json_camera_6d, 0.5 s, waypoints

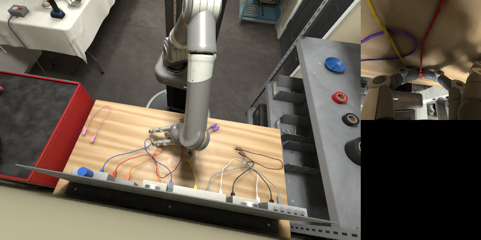R -13 55 881, -22 -1 98, -95 21 -21, 6, tips 0 -16 157, 30 123 158, 0 13 160, -30 126 156. Base. Camera 1666, 3 -46 -89
{"arm": {"position": [-0.013, 0.055, 0.881], "rotation": [0.205, 0.977, 0.055, -0.953, 0.212, -0.215], "gripper": 0.006, "thumb": [0.000, -0.016, 0.157], "index": [0.030, 0.123, 0.158], "middle": [0.000, 0.013, 0.160], "ring": [-0.030, 0.126, 0.156]}, "base": [0.000, 0.000, 0.000]}

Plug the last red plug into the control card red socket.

{"arm": {"position": [-0.020, 0.029, 0.808], "rotation": [0.510, 0.854, 0.103, -0.794, 0.513, -0.325], "gripper": 0.000, "thumb": [0.000, 0.004, 0.143], "index": [0.030, 0.125, 0.157], "middle": [0.000, -0.019, 0.135], "ring": [-0.030, 0.126, 0.156]}, "base": [0.000, 0.000, 0.000]}
